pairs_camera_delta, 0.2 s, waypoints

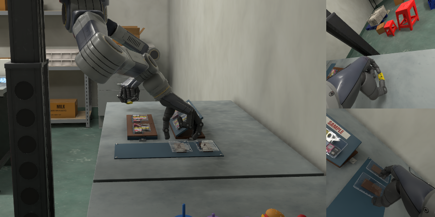R 54 80 1456, 0 98 19, 100 -1 9, 66, tips 15 6 124, 23 88 125, 7 88 125, -10 41 66, -21 39 59. L -150 -22 2126, -1 98 21, 75 -13 65, 10, tips 18 -28 107, 18 -64 108, 7 -43 68, -10 -40 61, -21 -40 55. Base. Camera 407, 0 -98 -19

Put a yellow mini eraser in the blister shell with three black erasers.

R: grip=+1 thumb thumb_x=+0 thumb_y=+0 thumb_z=+0 index index_x=+0 index_y=+0 index_z=+0 middle middle_x=+0 middle_y=+0 middle_z=+0 ring ring_x=+0 ring_y=+0 ring_z=+0 little little_x=+0 little_y=+0 little_z=+0 | L: position x=+7 y=-1 z=-48 rotation rx=+1.2 ry=+4.0 rz=+2.1 grip=-10 thumb thumb_x=+0 thumb_y=-4 thumb_z=-2 index index_x=+1 index_y=+5 index_z=-2 middle middle_x=+0 middle_y=+0 middle_z=-3 ring ring_x=+0 ring_y=+0 ring_z=-1 little little_x=+0 little_y=-1 little_z=-2
